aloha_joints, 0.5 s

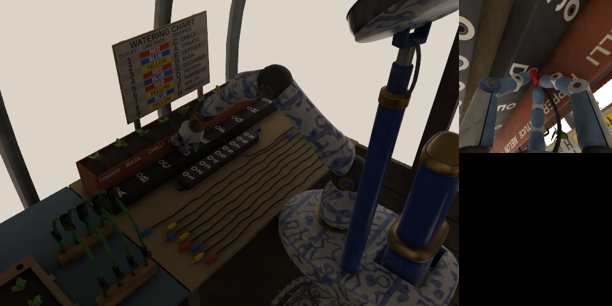R joints -21 39 -14 95 6 14 8, 683 95 89, 56 0 -83, 83 0 56, 14, tips 0 -18 147, 11 9 143, -8 10 141. Torso joints 490. Base. Camera -322 887 1037, 55 -57 -62, -73 -69 -1
[-0.369, 0.678, -0.240, 1.664, 0.099, 0.238, 0.137, 0.10, 0.000, -0.018, 0.147, 0.011, 0.009, 0.143, -0.008, 0.010, 0.141, 0.490, 0.000, 0.000, 0.000]

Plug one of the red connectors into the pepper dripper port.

[-0.357, 0.727, -0.228, 1.622, 0.103, 0.261, 0.134, 0.00, 0.000, -0.017, 0.146, 0.003, 0.002, 0.140, -0.003, 0.003, 0.140, 0.488, 0.000, 0.000, 0.000]
